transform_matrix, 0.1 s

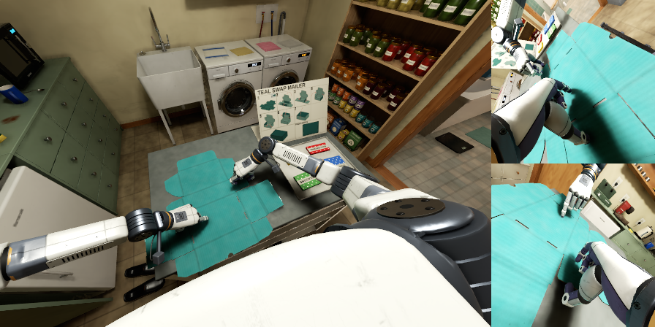R 491 -166 14, -1 17 -99, -3 99 17, 31, tips 16 14 108, 16 78 107, 6 43 74, -10 40 66, -21 39 60. L 387 85 14, 18 1 -98, -3 100 0, 69, tips 15 11 123, 15 -103 124, 6 -44 75, -10 -40 66, -22 -39 60. Base. Head -23 53. Camera 116 -30 682, 56 -23 -80, -39 -92 0
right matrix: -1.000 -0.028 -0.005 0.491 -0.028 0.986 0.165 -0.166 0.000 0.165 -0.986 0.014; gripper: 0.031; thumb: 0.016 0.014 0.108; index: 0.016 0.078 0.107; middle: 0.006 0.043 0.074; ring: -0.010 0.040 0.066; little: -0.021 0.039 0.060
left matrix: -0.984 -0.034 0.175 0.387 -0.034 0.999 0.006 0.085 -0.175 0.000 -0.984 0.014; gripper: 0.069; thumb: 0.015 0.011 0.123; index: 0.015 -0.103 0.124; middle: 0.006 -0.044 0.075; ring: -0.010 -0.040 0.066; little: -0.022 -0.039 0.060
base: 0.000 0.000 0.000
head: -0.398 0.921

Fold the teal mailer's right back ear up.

right matrix: -1.000 -0.027 -0.008 0.492 -0.028 0.960 0.279 -0.158 0.000 0.280 -0.960 0.032; gripper: 0.030; thumb: 0.016 0.017 0.106
left matrix: -0.985 -0.040 0.168 0.387 -0.034 0.999 0.037 0.090 -0.169 0.031 -0.985 0.003; gripper: 0.054; thumb: 0.016 0.008 0.123; index: 0.018 -0.092 0.127; ring: -0.010 -0.040 0.067; little: -0.021 -0.039 0.060
head: -0.400 0.920
